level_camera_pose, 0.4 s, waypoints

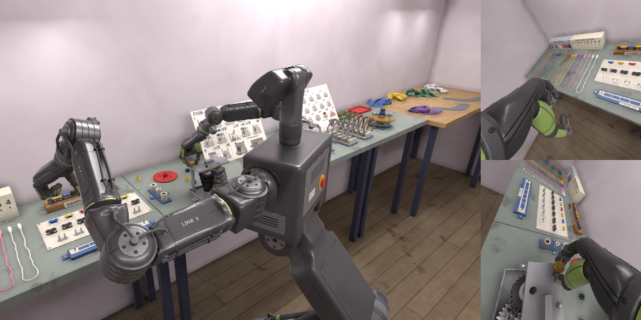R -210 615 1311, 0 100 0, -98 0 -21, 20, tips 15 30 124, 23 65 126, 6 65 125, -10 41 58, -21 41 53. L -456 449 750, 0 98 18, 100 0 0, 23, tips 17 -20 107, 16 -73 108, 6 -44 74, -10 -40 66, -22 -39 60. Base. Camera 769, 0 42 91, 100 1 0
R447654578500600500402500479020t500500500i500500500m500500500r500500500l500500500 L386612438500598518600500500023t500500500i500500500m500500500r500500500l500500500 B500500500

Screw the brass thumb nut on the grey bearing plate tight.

R448654578500600500410500544005t501519494i498488496m499490496r499501498l500501498 Ll501500499
